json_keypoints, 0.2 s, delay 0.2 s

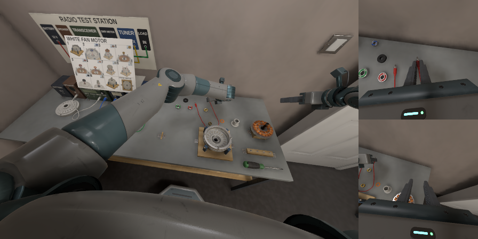R 645 -471 229, 65 12 -75, 18 -98 -1, 37. L 784 -110 46, 59 21 -78, 33 -94 0, 11. Base. Camera 129 7 665, 58 9 -81, 15 -99 0
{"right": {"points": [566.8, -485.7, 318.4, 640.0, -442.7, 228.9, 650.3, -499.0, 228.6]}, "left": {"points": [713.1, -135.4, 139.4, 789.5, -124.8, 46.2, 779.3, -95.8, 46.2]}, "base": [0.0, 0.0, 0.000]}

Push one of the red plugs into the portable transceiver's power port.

{"right": {"points": [566.2, -485.6, 318.8, 639.4, -442.7, 229.3, 649.8, -499.0, 229.1]}, "left": {"points": [654.2, -121.4, 240.1, 736.2, -106.3, 153.2, 730.2, -87.2, 153.2]}}
